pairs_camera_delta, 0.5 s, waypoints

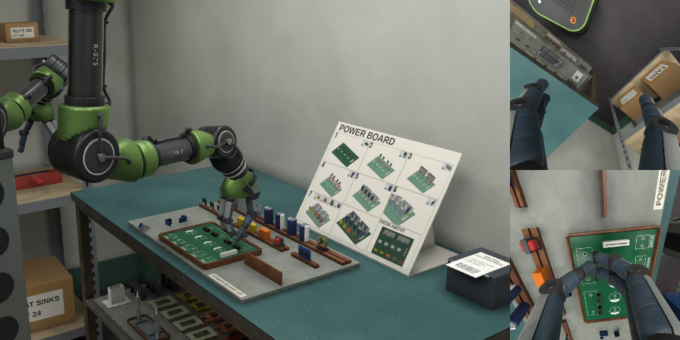R -42 147 1605, -4 97 24, -82 10 -57, 0, tips 0 -8 145, 12 8 147, -12 8 147. L -602 -57 1914, 0 96 28, -94 -10 34, 126, tips 0 75 145, 12 -74 147, -12 -74 147. Base. Camera 654, 0 -96 -28

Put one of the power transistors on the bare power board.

R: position x=+0 y=+12 z=+3 rotation rx=-0.4 ry=-0.5 rz=+0.3 thumb thumb_x=+0 thumb_y=+6 thumb_z=-2 index index_x=+0 index_y=-5 index_z=-2 middle middle_x=+0 middle_y=-5 middle_z=-2 | L: position x=+0 y=+0 z=+0 rotation rx=+0.2 ry=-0.1 rz=+0.0 | base forward=+0 left=+0 turn_left=+0.1
